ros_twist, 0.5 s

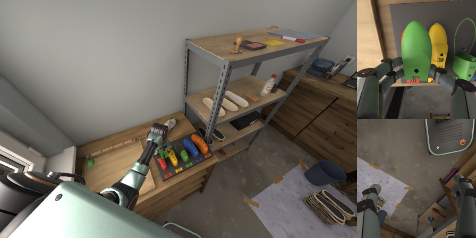R 181 -283 936, 1 -10 -100, 15 98 -9, 126, tips 0 -75 146, 12 74 147, -12 74 147. L 472 256 949, 0 1 -100, 67 -74 -1, 40, tips 0 29 145, 12 -31 147, -12 -26 147. Base. Camera 128 23 1680, 65 25 -72, 35 -94 0

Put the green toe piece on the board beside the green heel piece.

right_twist: {linear: {x: -0.001, y: 0.005, z: 0.001}, angular: {x: 0.00, y: 0.00, z: 0.00}}
right_gripper: {position: 0.126}
right_thumb: {thumb_x: 0.000, thumb_y: 0.000, thumb_z: 0.000}
right_index: {index_x: 0.000, index_y: 0.000, index_z: 0.000}
right_middle: {middle_x: 0.000, middle_y: 0.000, middle_z: 0.000}
left_twist: {linear: {x: -0.001, y: 0.005, z: -0.001}, angular: {x: 0.00, y: 0.00, z: 0.00}}
left_gripper: {position: 0.025}
left_thumb: {thumb_x: 0.000, thumb_y: 0.000, thumb_z: 0.000}
left_index: {index_x: 0.000, index_y: 0.000, index_z: 0.000}
left_middle: {middle_x: 0.000, middle_y: 0.000, middle_z: 0.000}
cmd_vel: {linear: {x: -0.034, y: 0.158}, angular: {z: -0.424}}
